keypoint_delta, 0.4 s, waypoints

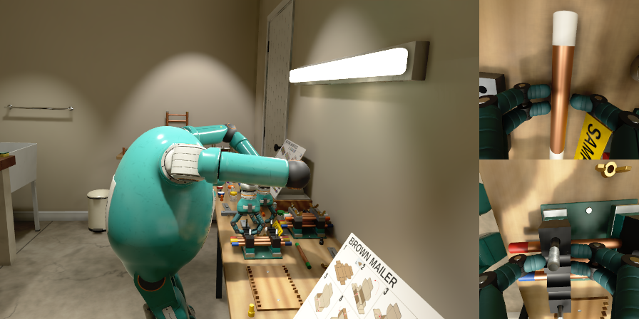R 51 551 1337, 1 100 -7, 99 -1 10, 25, tips 0 -23 129, 12 19 131, -12 19 130. L 124 600 1593, 0 100 1, 98 0 18, 22, tips 0 22 130, 12 -18 131, -12 -17 131. Base. Camera 607, 1 19 98, 100 -3 0

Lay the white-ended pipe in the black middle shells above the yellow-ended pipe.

R500502500515500502485500498t500509496i500493497m500492496 L499500499482500496518500503t500499500i500504499m500504499 B500500500
